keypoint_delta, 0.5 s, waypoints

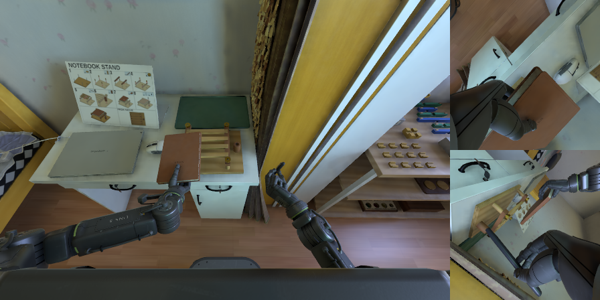R 170 530 284, 15 0 99, -99 0 15, 5, tips 14 29 105, 21 48 107, 5 46 106, -9 36 47, -19 35 43. L -168 565 320, 1 -12 99, 2 -99 -12, 10, tips 13 -26 104, 18 -49 105, 3 -48 105, -10 -46 102, -22 -44 91. Base. Head 0 54. Camera 1454, 0 81 58, 100 0 0

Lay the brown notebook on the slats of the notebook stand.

R501500500494500501504500500t501513495i499493498m500493496r500500500l500500500 L578523570506513502505493500t501468484i498520491m500506497r501505498l502501499 B500500500 E499500
